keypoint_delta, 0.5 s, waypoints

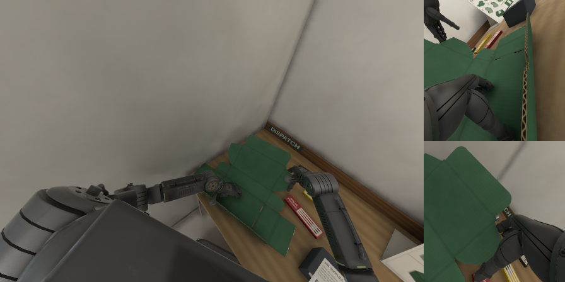R 348 597 281, -7 100 3, 39 0 92, 81, tips 12 -10 103, 17 89 104, 3 89 105, -10 90 102, -24 88 86. L 93 745 253, 3 100 -2, -100 3 -5, 81, tips 13 11 103, 18 -89 104, 4 -89 105, -11 -90 102, -24 -88 86. Base. Head 24 49. Camera 758, 0 76 65, 100 0 0

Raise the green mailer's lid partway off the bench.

R459475393517516550447464558i502493502m500500500r500500500l500500500 L501505502496499497496502495t502496501m497498501 B500500500
